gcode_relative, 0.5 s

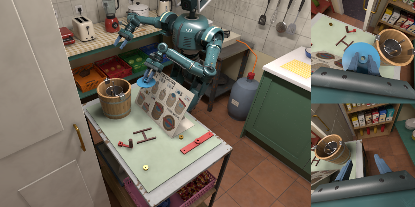R 485 -272 1145, 77 0 -64, 0 -100 0, 65. L 573 140 1099, 69 5 -72, 7 -100 0, 25. Base. Camera 1264 997 1835, -51 -57 -64, -74 67 0

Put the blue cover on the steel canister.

T2 G91 G1 X0.0 Y0.0 Z0.0 A0.0 B0.0 C0.0 S0.1
M100 (base) -3.1 -66.0 1.6
